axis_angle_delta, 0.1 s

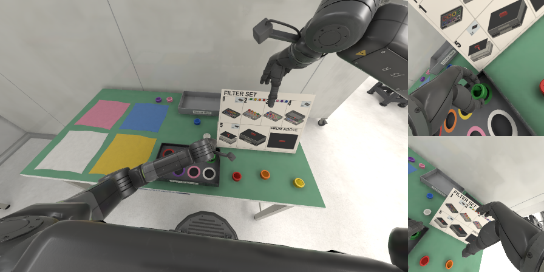R 450 -148 389, 0 0 -100, 100 0 0, 96, tips 15 -12 123, 21 106 124, 4 106 125, -13 107 122, -28 104 102. L 407 10 48, 0 0 -100, -99 15 0, 35, tips 15 -21 124, 24 -71 125, 6 -71 125, -10 -43 56, -22 -42 51. Base. Head 6 52. Camera 68 7 633, 61 6 -79, 10 -99 0

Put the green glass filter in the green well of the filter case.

right position: 0.0 0.0 0.0
left position: 0.0 0.1 -0.5; rotation: -0.80 -0.02 -0.60 0.1; gripper: 2.0; thumb: 0.1 -1.5 -0.3; index: -0.1 0.7 -0.2; middle: 0.0 0.6 -0.2; ring: 0.0 0.0 0.0; little: 0.0 0.0 0.0
base: 0.0 0.0 0.0
head: 0.2 -0.1
